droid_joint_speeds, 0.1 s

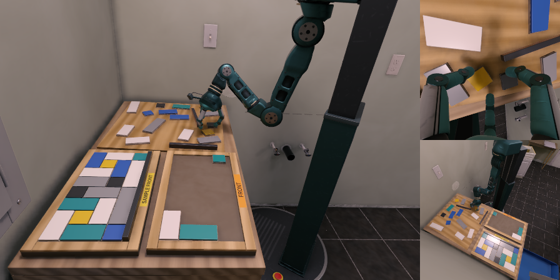R joints -16 6 127 28 -108 118, 410 116 61, 23 -15 -96, -5 -99 14, 67, tips 0 -42 153, 36 21 152, -36 21 152. Torso joints 663. Base. Camera -156 1027 565, 45 -75 -49, -84 -54 6

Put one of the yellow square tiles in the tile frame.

[0.01, -0.15, -0.18, 0.01, 0.26, -0.21, 0.54, 0.000, 0.000, 0.000, 0.000, 0.000, 0.000, 0.000, 0.000, 0.000, -0.001, 0.000, 0.000, 0.00]
